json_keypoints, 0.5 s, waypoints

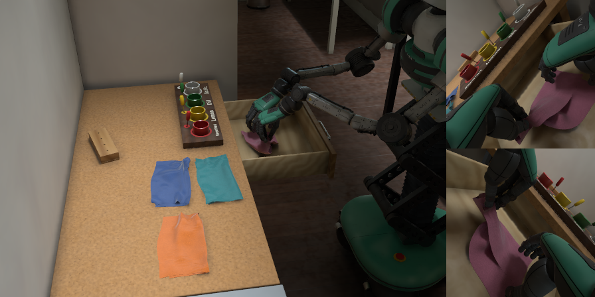R 583 -187 720, 14 1 -99, 91 39 13, 66, tips 15 6 124, 21 87 125, 4 87 125, -12 88 122, -27 88 109. L 592 -57 761, 5 1 -100, -94 34 -5, 0, tips 14 -37 125, 19 -50 126, 5 -50 126, -12 -47 122, -28 -49 109. Base. Camera 949 1468 1763, -11 -82 -56, -99 14 -1
{"right": {"points": [566.4, -188.1, 839.0, 543.8, -204.1, 714.6, 622.4, -170.6, 725.8], "thumb": [14.9, 6.1, 124.5], "index": [21.1, 87.2, 125.4], "middle": [4.0, 87.3, 125.2], "ring": [-12.4, 87.7, 121.7], "little": [-27.1, 88.1, 109.4]}, "left": {"points": [586.3, -58.2, 880.6, 583.1, -54.0, 760.3, 601.8, -60.8, 761.2], "thumb": [14.5, -36.5, 125.2], "index": [18.9, -50.4, 125.5], "middle": [4.6, -49.9, 125.8], "ring": [-12.4, -47.1, 121.6], "little": [-28.1, -48.8, 109.2]}, "base": [0.0, 0.0, 0.000]}

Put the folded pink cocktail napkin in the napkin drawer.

{"right": {"points": [546.6, -169.9, 838.1, 537.9, -181.0, 711.3, 618.2, -158.4, 733.2], "thumb": [15.0, 6.5, 124.4], "index": [21.0, 86.9, 125.4], "middle": [4.0, 87.0, 125.2], "ring": [-12.4, 88.4, 121.7], "little": [-27.3, 89.7, 108.7]}, "left": {"points": [586.2, -58.2, 880.6, 583.0, -54.0, 760.3, 601.7, -60.8, 761.2], "thumb": [17.0, -60.1, 116.4], "index": [19.4, -37.6, 120.3], "middle": [4.8, -43.4, 122.6], "ring": [-12.4, -47.8, 121.6], "little": [-28.0, -49.6, 109.2]}}
